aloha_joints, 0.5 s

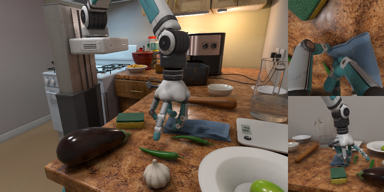R joints 38 57 84 -5 36 -40, 534 -390 23, 0 -7 -100, 99 11 0, 24, tips 0 -35 146, -20 7 93, 7 10 147, -8 10 147, -111 -36 130. Torso joints 852. Camera 596 -879 285, -28 91 -31, 96 28 -3
[0.667, 1.000, 1.471, -0.093, 0.623, -0.703, 0.15, 0.000, -0.035, 0.146, -0.020, 0.007, 0.093, 0.007, 0.010, 0.147, -0.008, 0.010, 0.147, -0.111, -0.036, 0.130, 0.852]

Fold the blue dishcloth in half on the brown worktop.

[0.680, 0.986, 1.490, -0.096, 0.629, -0.720, 0.15, 0.000, -0.035, 0.146, -0.020, 0.007, 0.093, 0.007, 0.010, 0.147, -0.007, 0.010, 0.147, -0.112, -0.037, 0.129, 0.852]
